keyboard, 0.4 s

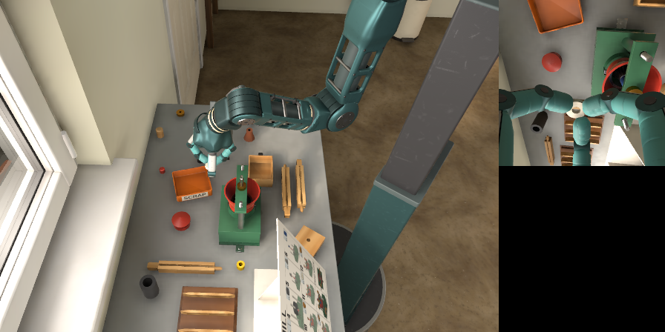R -74 806 654, -7 100 -4, 88 4 -48, 15, tips 0 -19 136, 9 5 136, -16 9 136. Base. Camera 1042, 2 78 63, 100 -3 0

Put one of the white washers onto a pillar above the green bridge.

> d56 f2 s60 q9 x15 index 1 0 1
